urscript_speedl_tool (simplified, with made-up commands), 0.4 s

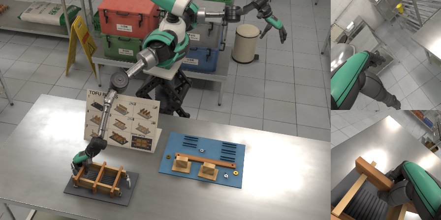R -413 1460 1072, 1 99 -11, -99 3 12, 3, tips 19 31 125, 17 53 124, 6 47 63, -10 44 56, -22 42 51. L 600 1054 1684, 0 100 0, -93 0 36, 96, tips 15 12 123, 21 -106 124, 4 -106 125, -13 -107 122, -28 -104 102. Base. Camera 2330, 0 69 72, 100 -1 0

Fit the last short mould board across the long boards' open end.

right: speedl(in_tool([0.002, 0.002, -0.016, 0.00, 0.00, 0.00]), a=5)
right: rq_move(255)
right: set_thumb([0.000, 0.000, 0.000])
right: set_index([0.000, 0.000, 0.000])
right: set_middle([0.000, 0.000, 0.000])
right: set_ring([0.000, 0.000, 0.000])
right: set_little([0.000, 0.000, 0.000])
left: speedl(in_tool([0.000, 0.000, 0.000, 0.00, 0.00, 0.00]), a=5)
left: rq_move(0)
left: set_thumb([0.000, 0.000, 0.000])
left: set_index([0.000, 0.000, 0.000])
left: set_middle([0.000, 0.000, 0.000])
left: set_ring([0.000, 0.000, 0.000])
left: set_little([0.000, 0.000, 0.000])
set_base([0.000, 0.000, 0.000])
